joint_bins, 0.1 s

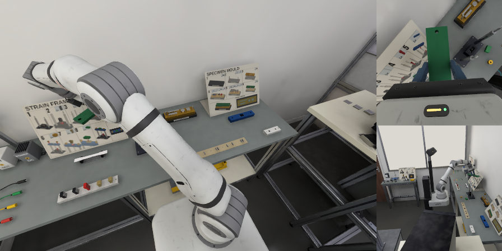R joints -40 39 67 -29 74 -87, 630 345 296, 33 -33 -88, -70 -71 1, 56. Torso joints 554. Base. Camera -2 124 734, 63 -22 -75, -33 -94 0

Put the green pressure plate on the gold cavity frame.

136 125 134 127 126 130 106 128 128 128 128
